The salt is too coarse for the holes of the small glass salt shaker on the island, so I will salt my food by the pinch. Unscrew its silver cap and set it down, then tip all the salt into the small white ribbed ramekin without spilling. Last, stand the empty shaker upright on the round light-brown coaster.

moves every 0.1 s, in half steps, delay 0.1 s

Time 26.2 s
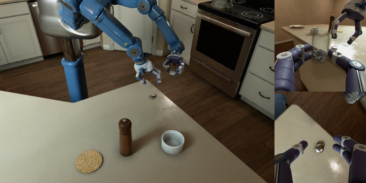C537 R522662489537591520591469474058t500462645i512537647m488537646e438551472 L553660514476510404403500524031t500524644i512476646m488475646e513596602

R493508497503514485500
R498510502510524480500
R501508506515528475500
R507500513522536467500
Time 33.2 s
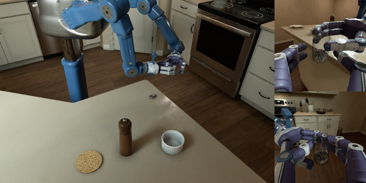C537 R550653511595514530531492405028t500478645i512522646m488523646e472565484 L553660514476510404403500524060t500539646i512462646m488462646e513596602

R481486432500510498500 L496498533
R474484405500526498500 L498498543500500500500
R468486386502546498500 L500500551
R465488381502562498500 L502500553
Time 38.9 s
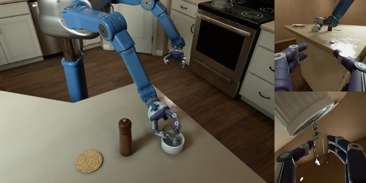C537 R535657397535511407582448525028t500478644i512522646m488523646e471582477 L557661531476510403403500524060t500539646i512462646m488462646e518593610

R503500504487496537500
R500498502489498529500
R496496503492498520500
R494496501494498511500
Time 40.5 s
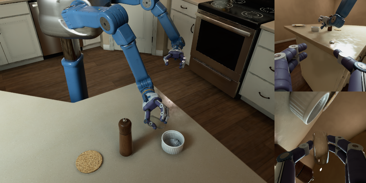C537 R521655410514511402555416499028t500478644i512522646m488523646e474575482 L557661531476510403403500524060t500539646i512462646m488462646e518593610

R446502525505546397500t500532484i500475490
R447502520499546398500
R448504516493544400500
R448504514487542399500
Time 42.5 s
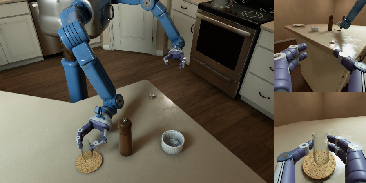C537 R457663386465510407406500535028t500478644i512522646m488524646e437584459 L557661531476510403403500524060t500539646i512462646m488462646e518593610

R497516493
R496506501
hold
hold
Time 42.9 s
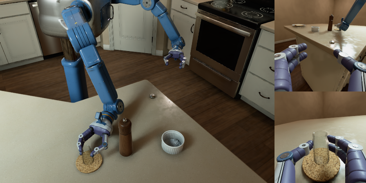C537 R457666383466510407406501535028t500478644i512522646m488524646e444587460 L557661531476510403403500524060t500539646i512462646m488462646e518593610

hold
R492496500t500525489i500480493m500479493
Rt500509497i500493498m500493498
Rt500499500i500501500m500501500
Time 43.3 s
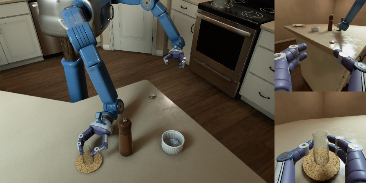C537 R457666384466510407406501535030t500477645i512523646m488525647e444587460 L557661531476510403403500524060t500539646i512462646m488462646e518593610

Rt500497500i500503500m500503500
Rt500495500i500505500m500505500
R492494500t500486500i500514500m500513500
Rt500486500m500511500
Rt500491501i500509500m500507500
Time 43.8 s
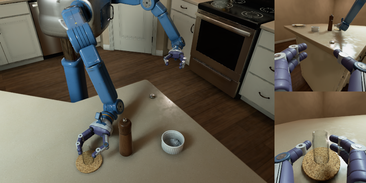C537 R457667383466511407406500535047t500468645i512531647m488533647e444587460 L557661531476510403403500524060t500539646i512462646m488462646e518593610

Ri500503500
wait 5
R492492502
R493492507
R493490516
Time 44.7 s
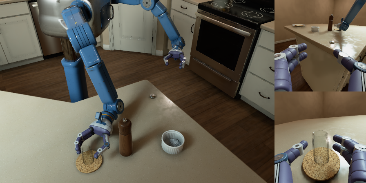C537 R457667384466511407406500535058t500462646i512537646m488537647e444587460 L557661531476510403403500524060t500539646i512462646m488462646e518593610

R492486532
R487480547
R483474562
R478470567
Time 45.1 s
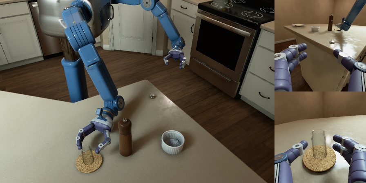C537 R457665391466511407406501534058t500462646i512537646m488537647e439584459 L557661531476510403403500524060t500539646i512462646m488462646e518593610

R476470564
R475470560
R478474543
R481478528
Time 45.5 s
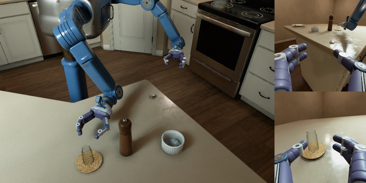C537 R455660405466511407406501534058t500462646i512537646m488537647e430583458 L557661531476510404403500524060t500539646i512462646m488462646e518593610

R484484511
hold
hold
hold
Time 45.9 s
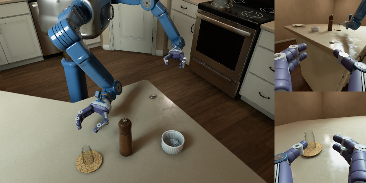C537 R454659408466511407406501535058t500462646i512537646m488537647e429583457 L557661531476510403403500524060t500539646i512462646m488462646e518593610

hold
hold
hold
hold
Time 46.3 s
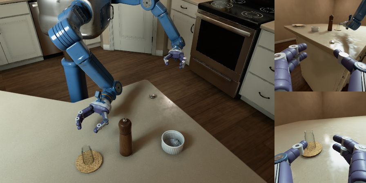C537 R454659408466510407406501535058t500462646i512537647m488537647e429583457 L557661531476510403403500524060t500539646i512462646m488462646e518593610

hold
hold
hold
hold
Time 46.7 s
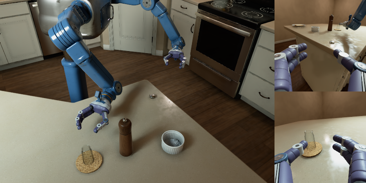C537 R454659408466510407406501535058t500462646i512537646m488537647e429583457 L557661531476510403403500524060t500539646i512462646m488462646e518593610

done
